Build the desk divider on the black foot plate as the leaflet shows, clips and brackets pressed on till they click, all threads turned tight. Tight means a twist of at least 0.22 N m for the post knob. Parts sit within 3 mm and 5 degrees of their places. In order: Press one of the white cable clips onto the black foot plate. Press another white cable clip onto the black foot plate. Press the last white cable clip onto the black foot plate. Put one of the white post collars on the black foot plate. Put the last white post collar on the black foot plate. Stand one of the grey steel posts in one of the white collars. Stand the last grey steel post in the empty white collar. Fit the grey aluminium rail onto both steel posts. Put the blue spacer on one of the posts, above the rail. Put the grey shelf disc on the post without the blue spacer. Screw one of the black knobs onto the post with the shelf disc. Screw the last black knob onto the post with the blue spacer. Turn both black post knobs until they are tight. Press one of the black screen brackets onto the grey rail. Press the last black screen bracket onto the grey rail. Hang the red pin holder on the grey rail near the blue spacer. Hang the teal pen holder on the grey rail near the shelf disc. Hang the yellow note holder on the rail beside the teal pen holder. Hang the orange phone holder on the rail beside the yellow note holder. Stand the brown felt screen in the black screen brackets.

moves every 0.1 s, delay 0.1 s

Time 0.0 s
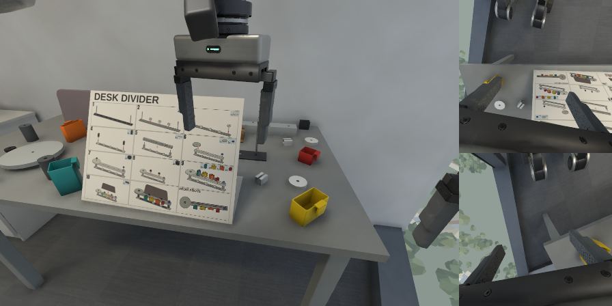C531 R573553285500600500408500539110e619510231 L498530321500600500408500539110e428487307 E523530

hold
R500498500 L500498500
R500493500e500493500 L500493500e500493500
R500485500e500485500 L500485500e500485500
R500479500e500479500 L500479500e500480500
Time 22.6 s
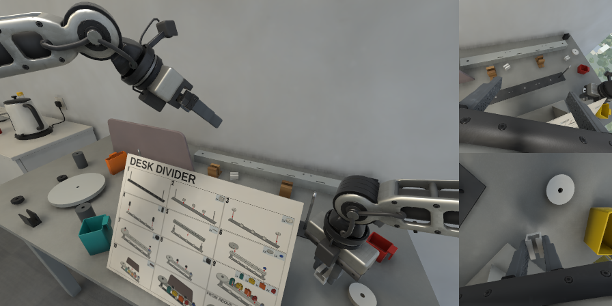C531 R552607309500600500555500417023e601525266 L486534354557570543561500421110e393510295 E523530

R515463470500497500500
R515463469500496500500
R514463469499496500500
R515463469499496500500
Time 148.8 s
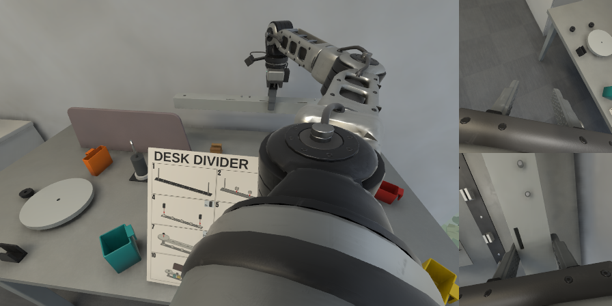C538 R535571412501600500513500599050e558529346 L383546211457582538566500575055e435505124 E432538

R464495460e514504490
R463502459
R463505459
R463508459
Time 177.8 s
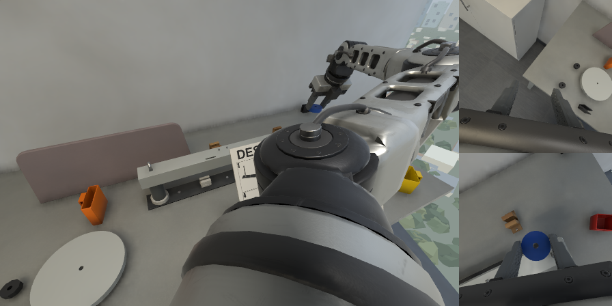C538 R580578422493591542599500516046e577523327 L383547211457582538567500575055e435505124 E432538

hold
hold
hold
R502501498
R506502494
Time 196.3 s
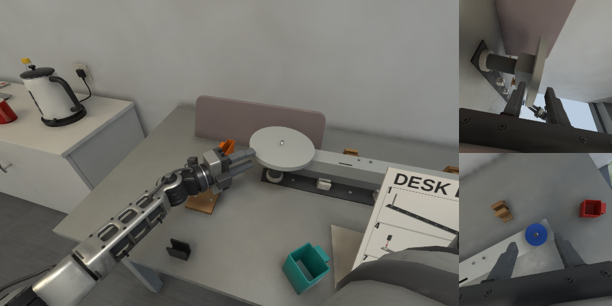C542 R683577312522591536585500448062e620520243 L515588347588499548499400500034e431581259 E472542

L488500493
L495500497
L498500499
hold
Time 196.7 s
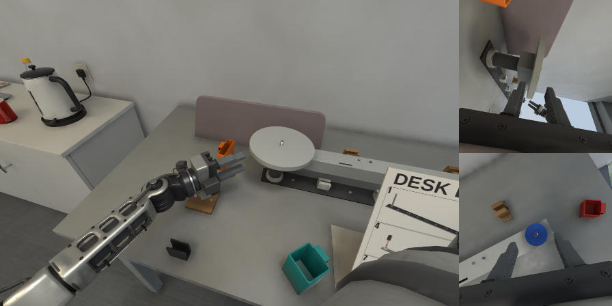C542 R683577312522591536585500448062e620520243 L509588344588499548499400500034e425582255 E472542

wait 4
L500501501
hold
hold
hold
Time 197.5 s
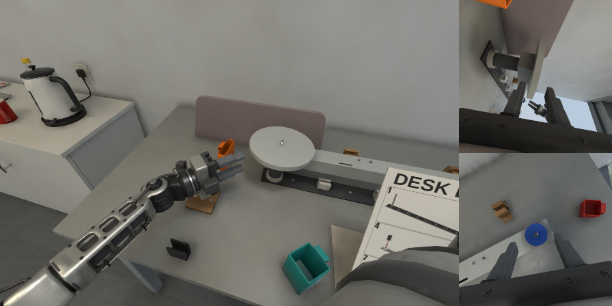C542 R683577312522591536585500448062e620520243 L509588344588499548499400500034e425582255 E472542

L495501498498500503500
L489503496496500507500
L481505494494500511500
L475507492492500514521
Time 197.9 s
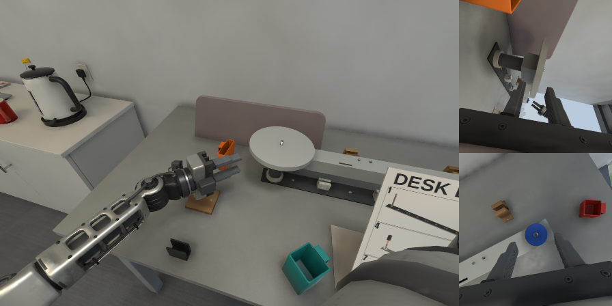C542 R683577312522591536585500448062e620520243 L505589343588507548506400504034e421579256 E472542

L472508490491500517500
L471508490491500517500
L470508490490500517500
L470508490490499517500
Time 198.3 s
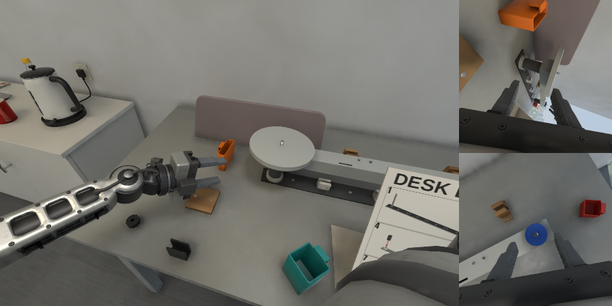C542 R683577312522591536585500448062e620520243 L493593339582534545530406517055e405561259 E472542

L470507490490499517500
L470507490490500517500
L470507489490500517500
L470507489490500517500
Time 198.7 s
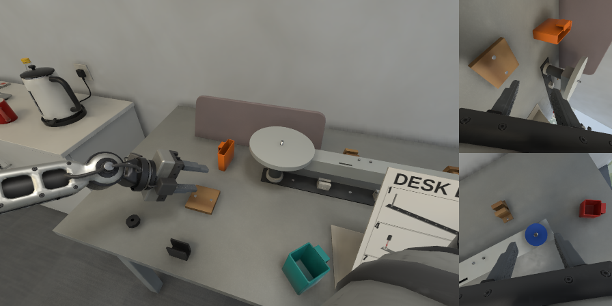C542 R683577312522591536585500448062e620520243 L480596335570560539552420530055e399537262 E472542

L469507489491500517500
L469507489491500517500
L469506489490499517500
L469506489490499517500
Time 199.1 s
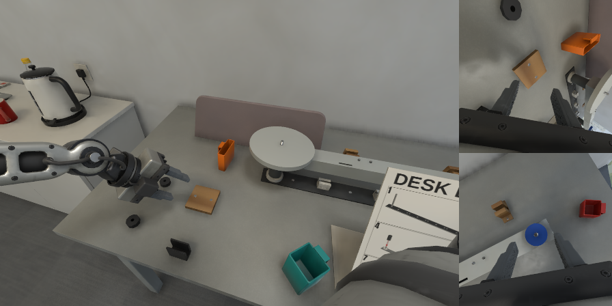C542 R683577312522591536585500448062e620520243 L466599330552580530569440540055e400521263 E472542

L469506488490500517500
L468505488490500517500
L468504488490500517500e506491502
L468504489490500517500e501500501
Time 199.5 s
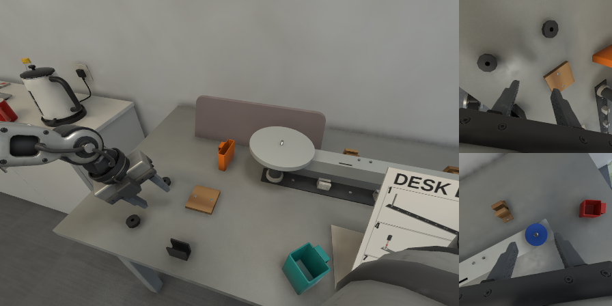C542 R683577312522591536585500448062e620520243 L452601325529594517581466548055e405510264 E472542

L468505488490499517500e500505502
L470504489491499516500e501504502
L477503491493500513500e501504502
L484502494495500509500e501504502
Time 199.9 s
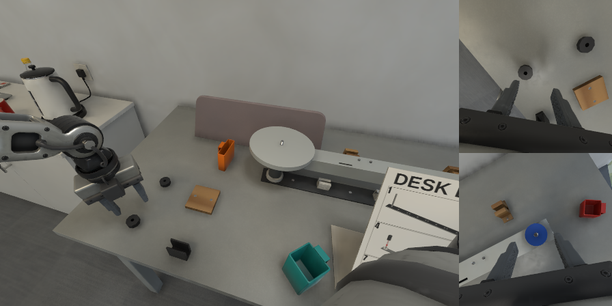C542 R683577312522591536585500448062e620520243 L439603320505600504585493551055e405511264 E472542

L492501497497500504500
hold
hold
hold
hold
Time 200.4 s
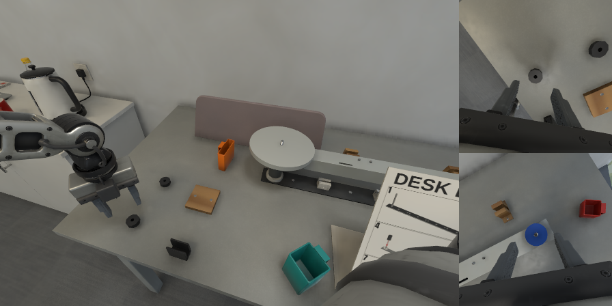C542 R683577312522591536585500448062e620520243 L436603319500600500586500552055e405512264 E472542

hold
L500504500
L500510500
L499517501e499513503
L499522501500499500500e497521503
L499522500e498520503
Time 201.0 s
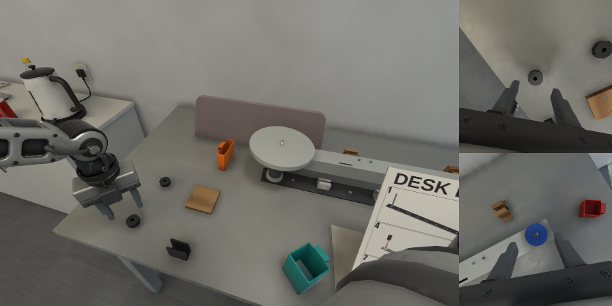C542 R683577312522591536585500448062e620520243 L436607319500600500586500551055e405515265 E472542

L499519500e501515504
L500516501
L500516500
L500513500
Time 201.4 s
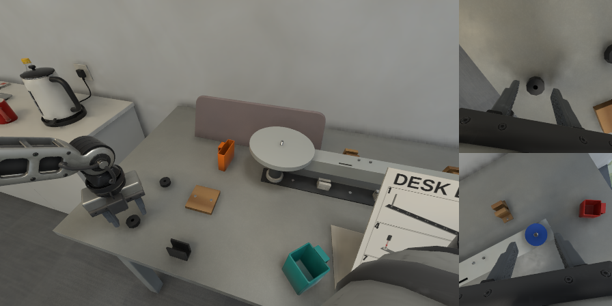C542 R683577312522591536585500448062e620520243 L436616319500600500585500552055e405522267 E472542

L500510500
L500505500
hold
L500500500
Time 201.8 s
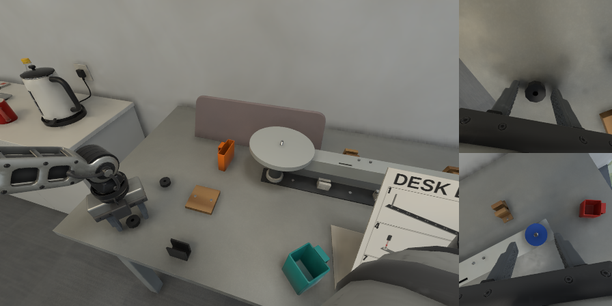C542 R683577312522591536585500448062e620520243 L436620319500600500585500552055e405525267 E472542

hold
L500500500500500500473
hold
hold
hold
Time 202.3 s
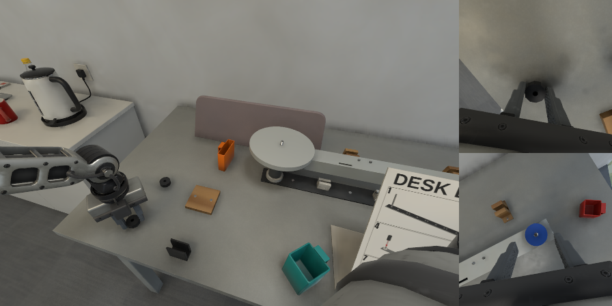C542 R683577312522591536585500448062e620520243 L436620319500600500585500552033e405525267 E472542

L500499500
L500496500500500500492
L500491500
L500483500
L500478500
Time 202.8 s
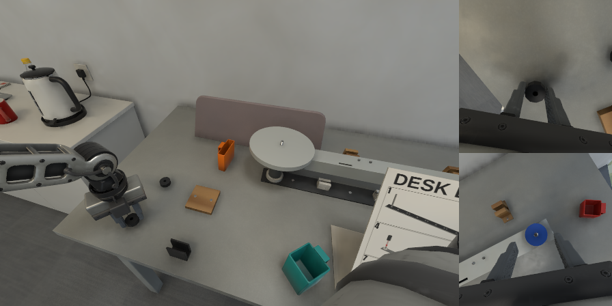C542 R683577312522591536585500448062e620520243 L436618319500600500585500552033e405524267 E472542

L500481500
L500487500
L500494500
hold
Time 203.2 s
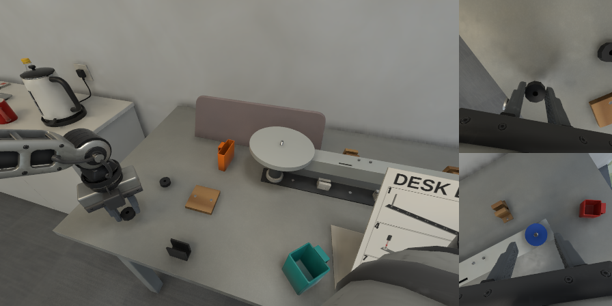C542 R683577312522591536585500448062e620520243 L436610319500600500585500552033e404519265 E472542

hold
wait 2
R495500501e499502496
R488499502
R478497504
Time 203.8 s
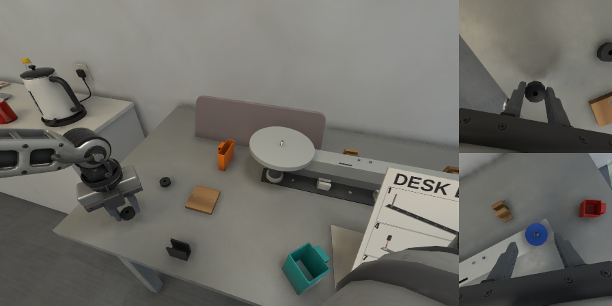C542 R683577313522591536585500448062e619521242 L436610319500600500585500552033e404519265 E472542

R469495505500500500492
R459494507
R451494509
R447493510e491482487
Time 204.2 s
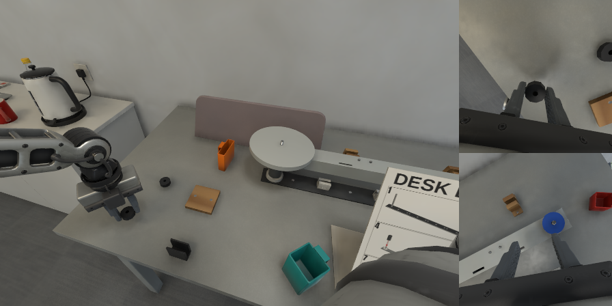C542 R670575315522590536585500448054e617515236 L436610319500600500585500552033e404519265 E472542

R447494509e493490489
R454495508e499518487
R461495507e503534489
R464495507e504529497
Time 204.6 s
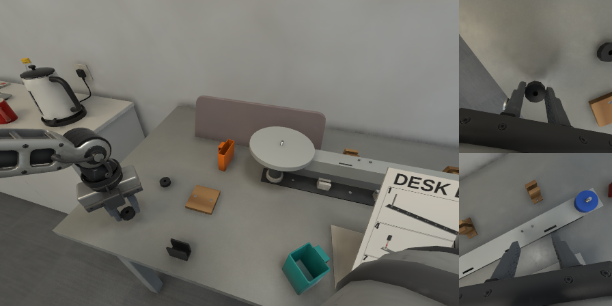C542 R648572319522590536585500448054e614513230 L436610319500600500585500552033e404519265 E472542

R458495508e502510501
R450494510e502498506
R447494510e503493510
R447493510499499500500e505492514
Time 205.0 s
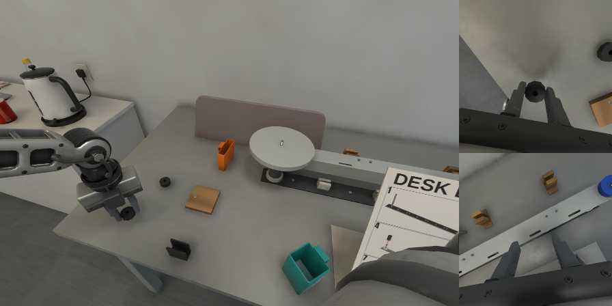C542 R629570322522590537585500448054e615520230 L436610319500600500585500552033e404519265 E472542

R446495509499497501500e506494519
R445496510499494501500e507495523
R446496510498492501500e508496530
R446498509497490501500e508499536
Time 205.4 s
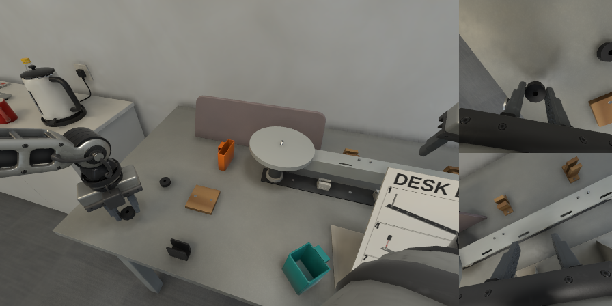C542 R606567326521591537587500452054e618517238 L436610319500600500585500552033e404519265 E472542

R445499509497487501500
R445500509496484501500
R445500510496483501500
R445500510496482501500
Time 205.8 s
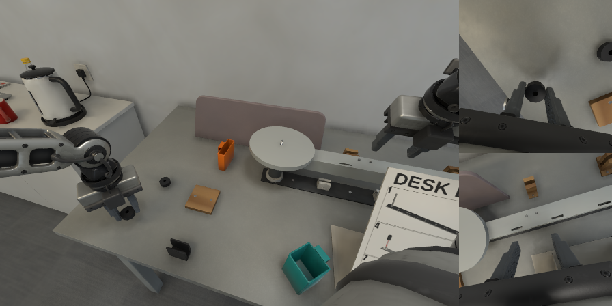C542 R582566330513593535595498469054e621516255 L436610319500600500585500552033e404519265 E472542

R445500509496482501500
R445501508496482501500
R445502509496482501500
R446502509496481501500
